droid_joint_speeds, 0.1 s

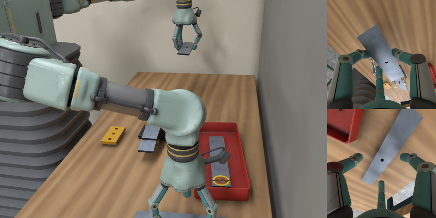R joints 88 36 -112 58 -100 81 -96, 612 -328 883, -1 4 -100, 5 -100 -4, 96, tips 0 -56 146, 48 28 147, -48 28 147. L joints 94 61 -88 93 -127 116 -7, 503 404 1040, 1 0 -100, 100 0 1, 49, tips 0 34 148, 27 -20 145, -22 -20 144. Torso joints 412. Base. Camera 698 -824 1368, -21 87 -44, 98 21 -4

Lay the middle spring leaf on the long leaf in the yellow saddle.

[-0.05, -0.03, 0.01, -0.05, 0.01, -0.04, -0.01, 0.32, 0.000, 0.000, 0.000, 0.000, 0.000, 0.000, 0.000, 0.000, 0.000, 0.00, 0.00, 0.00, 0.00, 0.00, 0.00, 0.00, 0.76, 0.000, 0.000, 0.000, 0.000, 0.000, 0.000, 0.000, 0.000, 0.000, 0.000, 0.000, 0.000, 0.00]
